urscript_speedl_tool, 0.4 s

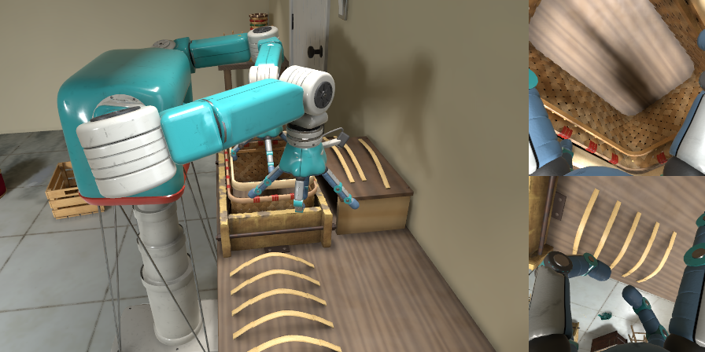R 57 400 600, -1 100 0, -22 0 -98, 21, tips 0 -17 111, 94 0 111, 0 17 111, -94 0 111. L -8 477 936, 0 100 -1, -99 0 -11, 126, tips 0 85 108, 103 0 102, 0 -88 115, -104 0 100. Base. Camera 628, -2 49 87, 100 3 0

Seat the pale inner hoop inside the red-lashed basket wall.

speedl(in_tool([0.000, 0.000, 0.000, 0.00, 0.00, 0.00]), a=5) # right
rq_move(212) # right
set_thumb([0.000, 0.000, 0.000]) # right
set_index([0.000, 0.000, 0.000]) # right
set_middle([0.000, 0.000, 0.000]) # right
set_ring([0.000, 0.000, 0.000]) # right
speedl(in_tool([0.001, 0.003, 0.009, 0.02, -0.01, 0.00]), a=5) # left
rq_move(0) # left
set_thumb([0.000, -0.001, 0.003]) # left
set_index([0.000, 0.000, 0.000]) # left
set_middle([0.000, 0.001, -0.002]) # left
set_ring([0.000, 0.000, 0.000]) # left
set_base([0.000, 0.000, 0.000])
